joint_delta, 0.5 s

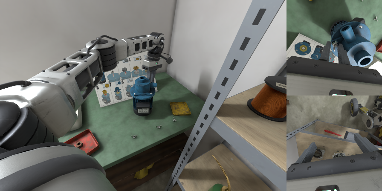R joints 45 135 -120 133 67 -24 3, 13 -457 46, 0 0 -100, 0 100 0, 110. L joints 91 36 -93 42 -87 98 -88, 560 370 182, -15 1 -99, -99 8 15, 22. Torso joints 435. Base. Head 39 39. Camera 107 54 519, 60 49 -63, 63 -78 0

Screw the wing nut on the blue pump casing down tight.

R500500500499501501499500 L500501514494486425493500 B500500500
